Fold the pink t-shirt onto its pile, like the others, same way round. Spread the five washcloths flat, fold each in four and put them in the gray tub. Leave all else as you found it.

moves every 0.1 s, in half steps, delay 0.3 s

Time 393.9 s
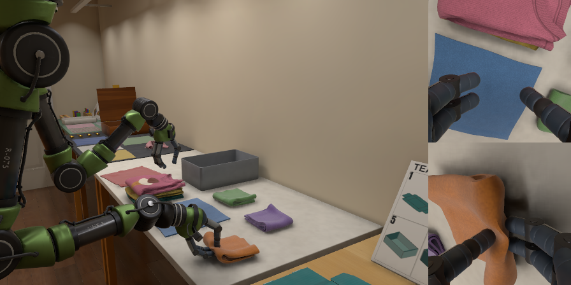C512 R494625483551582526421556475017t500483645i512517646m488517646e386581408 L453589585506600504572493569040t500529645i512472647m488472647e376584536

R494496497499500503500
R494496497499500503500t500498500
R487496493497500504500
R478496489497500506500t500499500i500501500m500501500
R472494486497500506500
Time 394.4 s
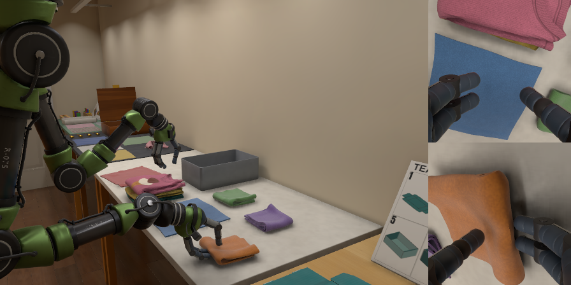C512 R493624482549583526420555475031t500475646i512524647m488524647e385581408 L453589585506600504572493569040t500529645i512472647m488472647e376584536

R469494485497500506500t500499500i500501500m500501500
R470494482497500506500i500501500m500501500
R471494484497500506500t500499500i500501500m500501500
R471496484497500506500i500501500m500501500
R472492486497500506500t500499500i500502500m500501500
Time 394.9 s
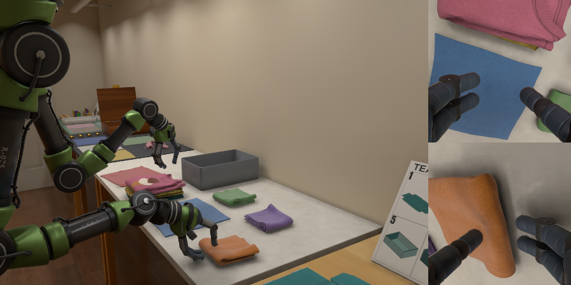C512 R488624480546586524418551473034t500474646i512525647m488525647e383580405 L453589585506600504572493569040t500529645i512472647m488472647e376584536

R482476492494498510500t500499500i500501500m500501500
R493458499491498516500t500498500i500502500m500502500
R501446506488496520500i500501500
R503442510488496520500i500501500
R503440510488496520500m500501500
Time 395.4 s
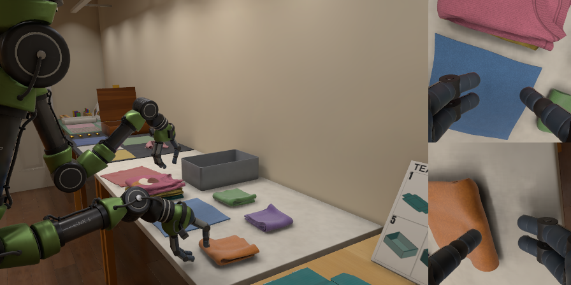C512 R483621477540589521415545471036t500473646i512526647m488526647e381579403 L453589585506600504572493569040t500529645i512472647m488472647e376583536

R505438509488496520500
R518438513490496519500
R534438516491498516500
R545436521491500516500
R550436521491500516500
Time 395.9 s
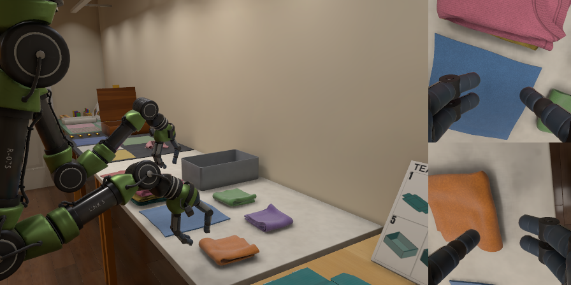C512 R483609479526596514411529466039t500471646i512527647m488528647e391583412 L453589585506600504572493569040t500529645i512472647m488472647e376584536

R551436522491500516500
R550436521492500515500
R550436521492500515500
R547440520492500514500
R533456514494500510500
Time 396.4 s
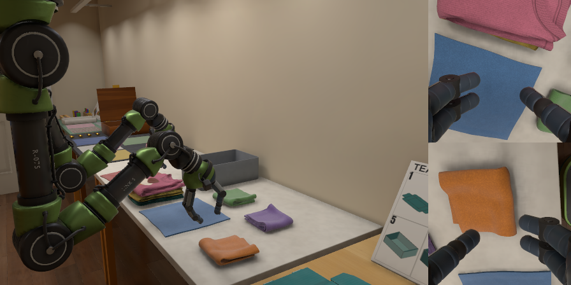C512 R493596483514599507408516464039t500471646i512527647m488528647e411586429 L453589585506600504572493569040t500529645i512472647m488472647e375584536

hold
hold
hold
hold
hold
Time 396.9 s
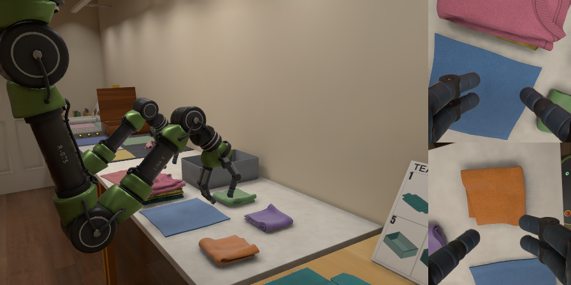C512 R501587486506600503407507463039t500471646i512527647m488528647e424584438 L453589585506600504572493569040t500529645i512472647m488472647e375584536

hold
L501500497 B500502500
L502498492 B500504500
L503498489 B500505500
L506498485 B500507500
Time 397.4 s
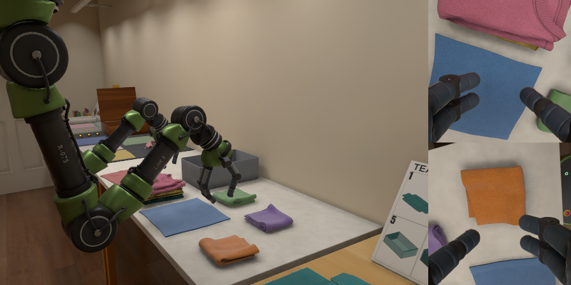C512 R501586486506600503407507463039t500471646i512527647m488528647e424584439 L453589585506600504572493569040t500529645i512472647m488472647e375584536

L508500482 B500509500
L509500479 B500510499
L510500476 B499511499
L512498471 B499513500
L512498468 B500514500
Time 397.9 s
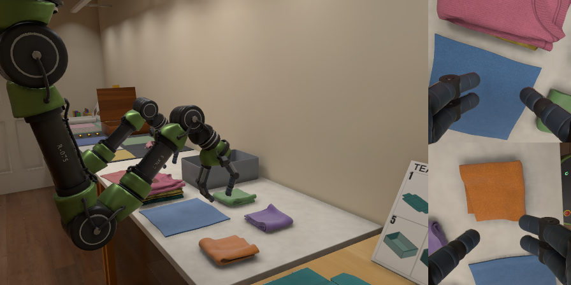C512 R499586490506600503407507463039t500471646i512527647m488528647e422584442 L453589586506600504572493569040t500529645i512472647m488472647e374584539

L514498467 B500515499
L517500468 B500515499
L518500465 B500516500
L517498464 B500516500
L518498463 B499516499
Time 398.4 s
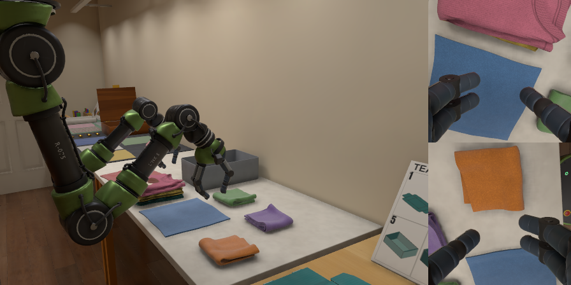C512 R495586496506600503407507464039t500471646i512527647m488528647e418584448 L453589586506600504572493569040t500529645i512472647m488472647e371583544

L517498464 B499516499
L517498464 B500516500
L517498464 B500516500
L518498465 B500515499
L516498466 B500514499
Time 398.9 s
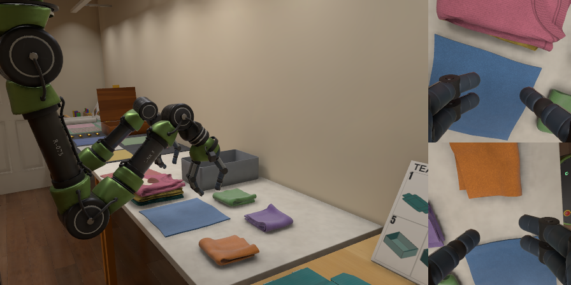C512 R491586503506600503407507464039t500471646i512527647m488528647e414584456 L453589586506600504573493568040t500529645i512472647m488472647e369583550

L513498470 B500513500
L512500471 B499512500
L509500475 B500511500
L508498477 B500509500
L508498482 B500507500
